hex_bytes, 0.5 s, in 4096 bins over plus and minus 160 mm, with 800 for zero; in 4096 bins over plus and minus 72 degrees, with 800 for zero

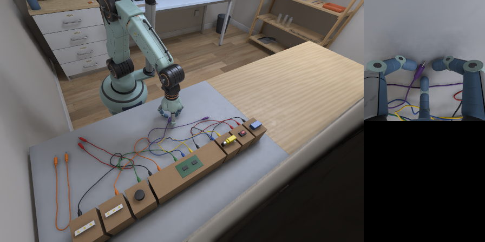R -15 632 525, 0 100 0, 94 0 -33, 31, tips 0 -23 133, 20 12 132, -20 12 132. Base. Camera 636, 5 78 63, 100 -6 0

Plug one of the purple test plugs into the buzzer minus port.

72B7E46E57A6935695C80800800800800800800800800800800800800
